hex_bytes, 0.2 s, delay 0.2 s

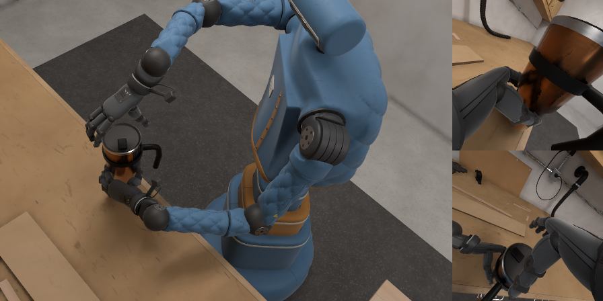R -141 1025 770, -1 99 -11, -85 -7 -52, 96, tips 16 -27 115, 31 119 115, 6 121 116, -19 120 113. L -139 1215 774, -2 40 91, 100 0 3, 75, tips 17 -3 124, 28 -96 125, 6 -95 124, -16 -90 121. Camera 1314, 11 81 58, 99 -14 0

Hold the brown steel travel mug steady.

8017FC8048008008000008008008008008008008008008008008008008008008008008008005F78008008008007F08087F380180A7F980280C
